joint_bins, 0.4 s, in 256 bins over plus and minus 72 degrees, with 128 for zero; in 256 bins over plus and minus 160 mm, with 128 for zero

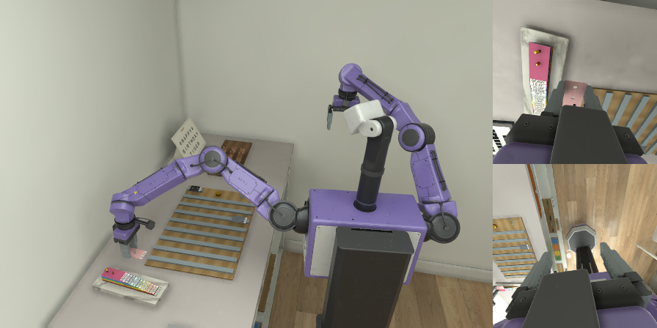R joints 146 -11 47 44 30 -132 89, 489 30 1268, 0 0 -100, 0 -100 0, 94. L joints 143 50 -92 75 67 -74 -15, 61 786 943, 1 3 -100, 98 -18 1, 39. Torso joints 729. Base. Camera -972 280 1998, 84 7 -54, 9 -100 1

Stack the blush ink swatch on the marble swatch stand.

128 128 128 128 128 128 128 255 142 150 110 97 133 117 129 90 128 128 128 128
